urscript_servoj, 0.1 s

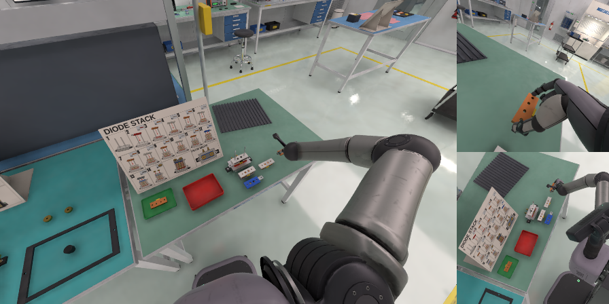R joints 118 65 19 97 33 45 -22, 507 -439 55, 45 10 -89, 21 -98 -1, 42, tips 13 1 105, 13 74 106, 6 37 53, -9 36 47. Torso joints 807. Base. Head -18 52. Camera 122 -26 673, 58 -19 -79, -31 -95 0
servoj([2.0548, 1.1339, 0.3242, 1.6929, 0.5832, 0.7926, -0.3900])
rq_move(122)
set_thumb([0.013, 0.001, 0.105])
set_index([0.013, 0.074, 0.106])
set_middle([0.006, 0.037, 0.053])
set_ring([-0.009, 0.036, 0.047])
set_torso([0.807])
set_base([0.000, 0.000, 0.0000])
set_head([-0.3146, 0.9080])

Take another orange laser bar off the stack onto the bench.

servoj([1.8867, 1.0812, 0.3781, 1.6041, 0.5064, 0.7455, -0.2555])
rq_move(170)
set_thumb([0.013, 0.018, 0.105])
set_index([0.014, 0.058, 0.105])
set_base([0.000, 0.000, -0.0002])
set_head([-0.3142, 0.9053])
